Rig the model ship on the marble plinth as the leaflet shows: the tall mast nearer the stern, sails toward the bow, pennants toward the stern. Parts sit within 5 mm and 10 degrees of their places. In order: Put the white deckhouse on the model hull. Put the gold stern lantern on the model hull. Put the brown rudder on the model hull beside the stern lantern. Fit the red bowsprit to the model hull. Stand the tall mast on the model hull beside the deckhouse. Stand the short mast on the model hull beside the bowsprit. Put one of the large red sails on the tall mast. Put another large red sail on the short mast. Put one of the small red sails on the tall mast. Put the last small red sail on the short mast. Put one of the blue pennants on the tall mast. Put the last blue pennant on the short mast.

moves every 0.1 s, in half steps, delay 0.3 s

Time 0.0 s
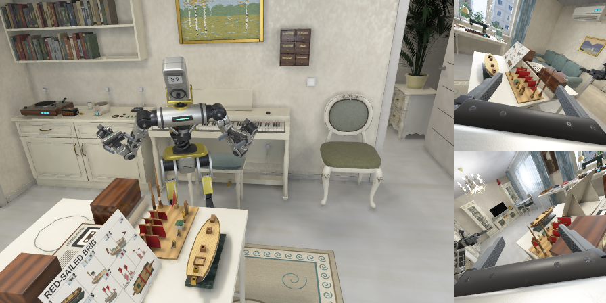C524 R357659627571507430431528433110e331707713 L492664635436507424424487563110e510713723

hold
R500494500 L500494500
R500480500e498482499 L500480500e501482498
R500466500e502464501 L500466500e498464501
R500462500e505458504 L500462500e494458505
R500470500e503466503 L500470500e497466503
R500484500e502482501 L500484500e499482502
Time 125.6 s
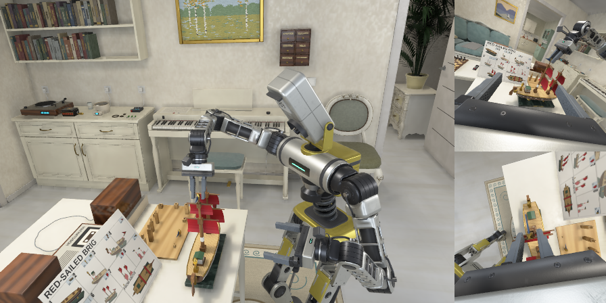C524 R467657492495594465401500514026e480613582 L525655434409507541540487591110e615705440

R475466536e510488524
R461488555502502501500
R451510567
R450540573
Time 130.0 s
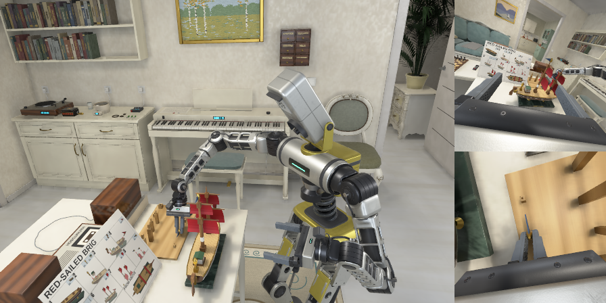C524 R435733539495594467401500516011e483646602 L525655434409507541540487591110e615705440

R506450495
R510432493
R515414490
R520404489
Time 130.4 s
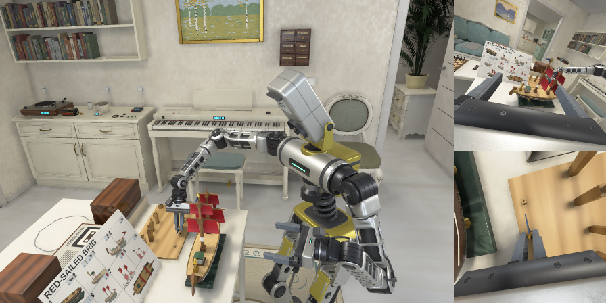C524 R436726539495594467401500516011e484642605 L525655434409507541540487591110e615705440

R520402487e512464516
R520400487e511466514
R520400489e508470509
R520400487
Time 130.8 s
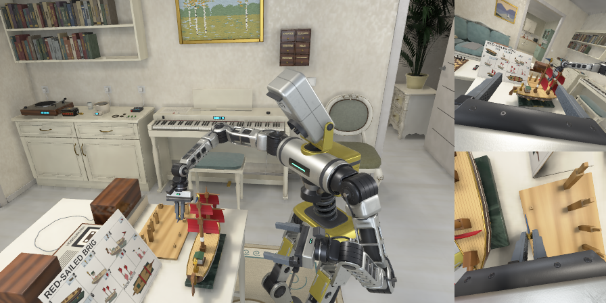C524 R439710537494594467401499516011e487638609 L525655434409507541540487591110e615705440

R522400488
R527400487
R529402486
R536406483
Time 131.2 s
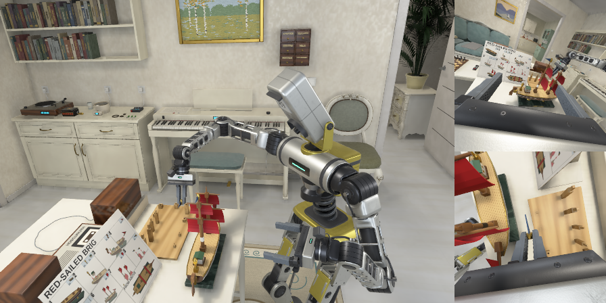C524 R443687535494594467401499516011e489631612 L525655434409507541540487591110e615705440

R542412483498500499500e505468497
R556424481
R566442480500498500500
R566474480
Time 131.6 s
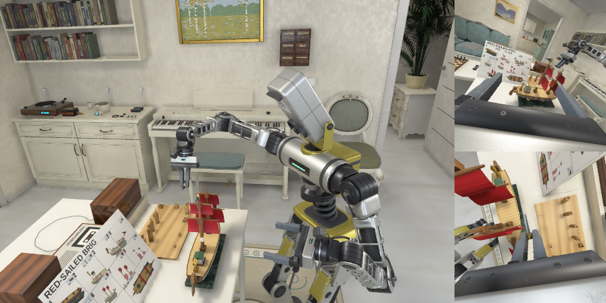C524 R451663531494594467401500516011e490623612 L525656433409507541540487591110e615705440

R559504482
R541522487
R523528492
R511520499
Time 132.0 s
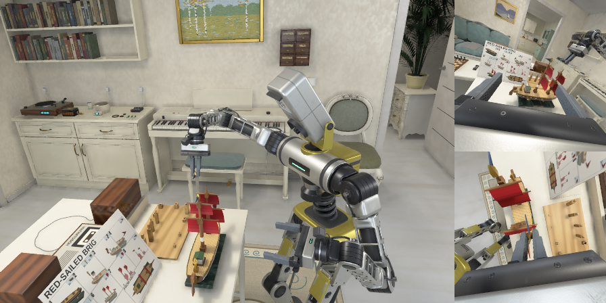C524 R463654528494594467401499516011e491621612 L525655433409507541540487591110e615705440

hold
R500500500
hold
hold
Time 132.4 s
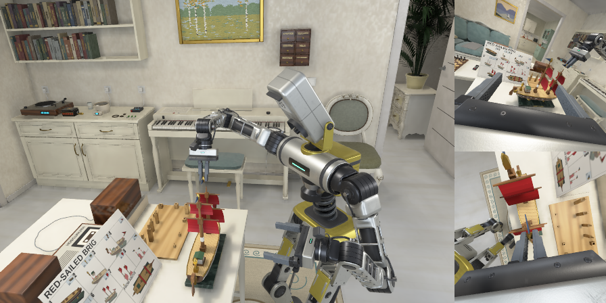C524 R470658526494594467401499515011e491622613 L525655433409507541540487591110e615705440

hold
R505504491498500499500
R510506480496500501500
R511508476496500501500
R511508478496500501500
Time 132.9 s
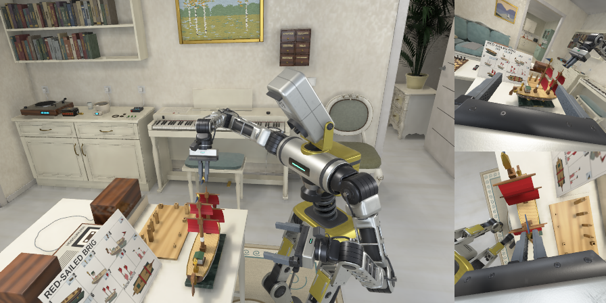C524 R470658525495594466401500515011e491622613 L525655434409507541540487591110e615705440

R506510487
R502512494
R499514496
R500512494
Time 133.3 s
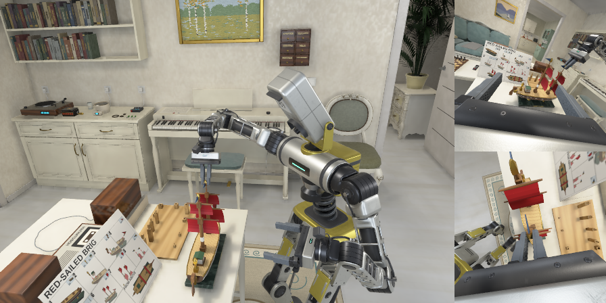C524 R472660521494593463401500516011e490622611 L525655433409507541540487591110e615705440

R499508489502500499500
R498508487504500499500
R496508484504500499500
R498506487504502499500
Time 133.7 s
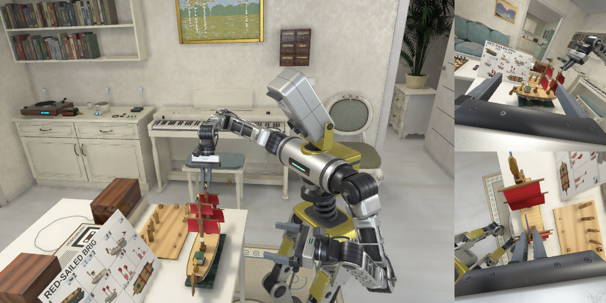C524 R472663520494593464401500515011e489622611 L525655434409507541540487591110e615705440

R499504498
R500504506500500500500
R501504511
R501504511
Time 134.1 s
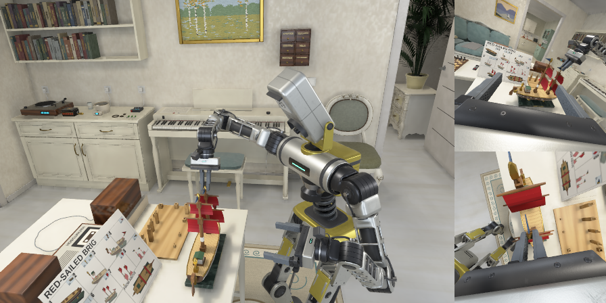C524 R472664517494594467401500516011e487621606 L525655433409507541540487591110e615705440

R502504507
hold
hold
hold
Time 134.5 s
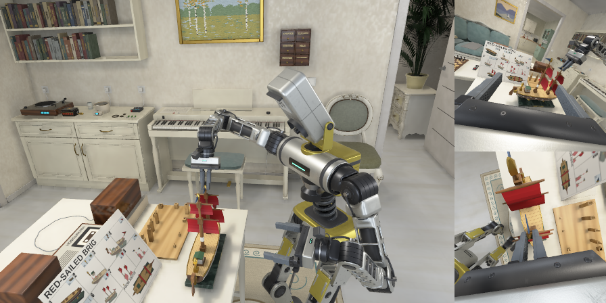C524 R472664519494594466401500516011e488622608 L525655434409507541540487591110e615705440

R499504502502500499515
hold
R500502500500500500500
R500500500
hold
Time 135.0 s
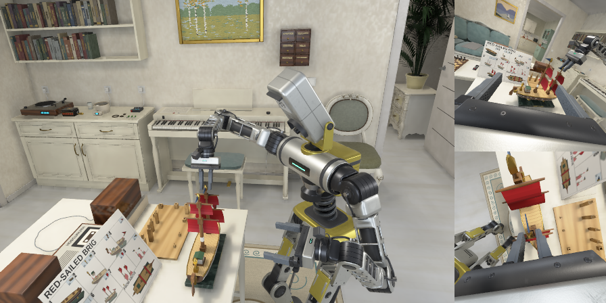C524 R472664519495594467401500516026e488622608 L525655434409507541540487591110e615705440

hold
R500476500e504484499
R501448502500500500534
R503424518
R506414535
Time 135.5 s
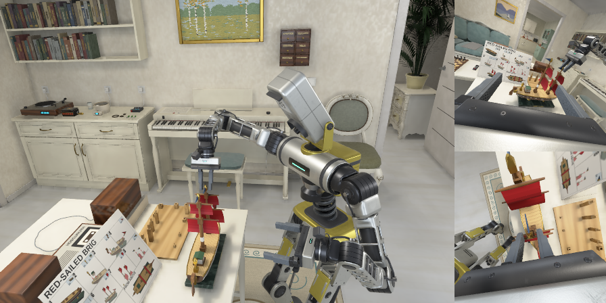C524 R472664519495594467401500516026e488621608 L525655434409507541540487591110e615705440

R508420557
R511436568
R509456561
R508474544
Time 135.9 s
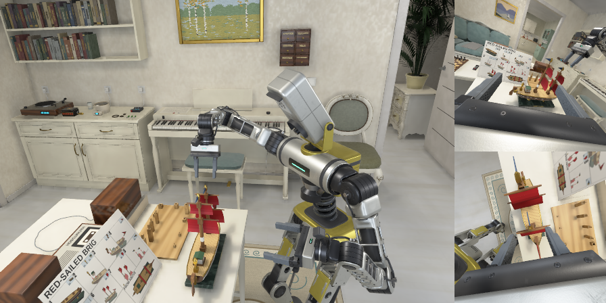C524 R472649523494594467401500516060e490617610 L525655433409507541540487591110e615705440

R504488522
hold
hold
hold
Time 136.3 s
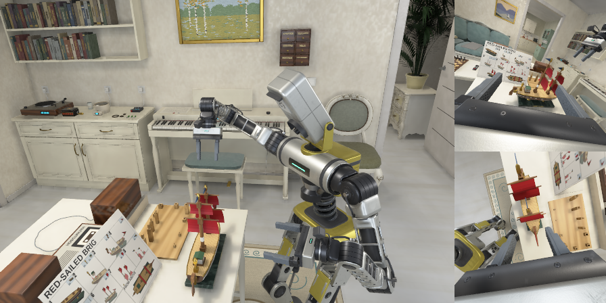C524 R474639536494594466401500516060e496619616 L525655434409507541540487591110e615705440

hold
hold
hold
hold
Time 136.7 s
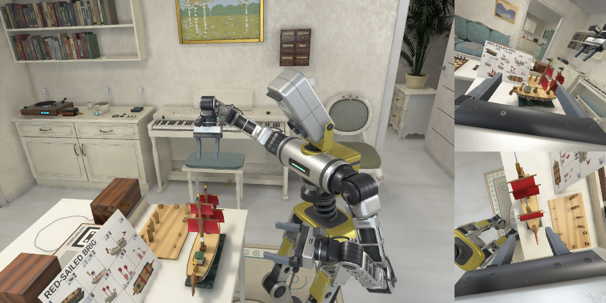C524 R475638536495594467401500516060e496619617 L525655434409507541540487591110e615705440

hold
hold
hold
hold
